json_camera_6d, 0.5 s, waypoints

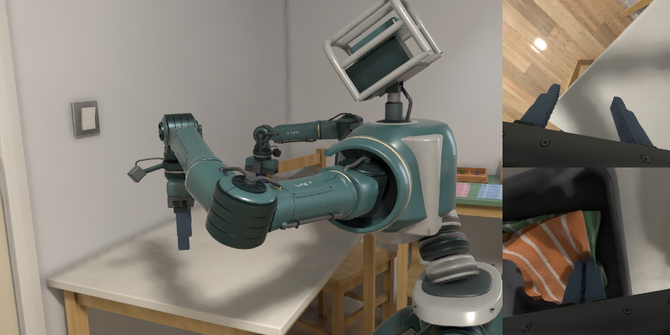R 33 86 1747, -5 97 22, 89 14 -43, 3. L -129 135 950, 3 98 18, -7 -17 98, 70. Base. Camera 1237, -4 -98 -19
{"right": {"position": [0.033, 0.086, 1.747], "rotation": [0.455, -0.179, 0.872, 0.889, 0.144, -0.434], "gripper": 0.003}, "left": {"position": [-0.129, 0.135, 0.950], "rotation": [-0.997, 0.045, -0.059, -0.066, -0.173, 0.983], "gripper": 0.070}, "base": [0.000, 0.000, 0.000]}

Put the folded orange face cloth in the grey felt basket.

{"right": {"position": [0.033, 0.099, 1.750], "rotation": [0.455, -0.185, 0.871, 0.890, 0.119, -0.439], "gripper": 0.000}, "left": {"position": [-0.129, 0.135, 0.950], "rotation": [-0.997, 0.045, -0.059, -0.066, -0.173, 0.983], "gripper": 0.070}, "base": [0.000, 0.000, 0.000]}
